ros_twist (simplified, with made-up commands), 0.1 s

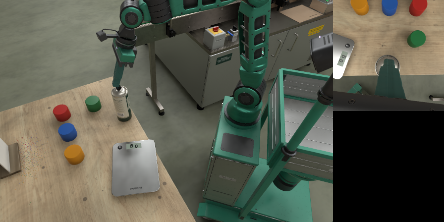R 779 213 207, 27 20 -94, 60 -80 0, 0. Camera 397 792 800, 20 -63 -75, -96 -30 0

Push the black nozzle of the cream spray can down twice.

twist: {linear: {x: 0.000, y: 0.001, z: -0.025}, angular: {x: 0.00, y: 0.00, z: 0.00}}
gripper: {position: 0.000}
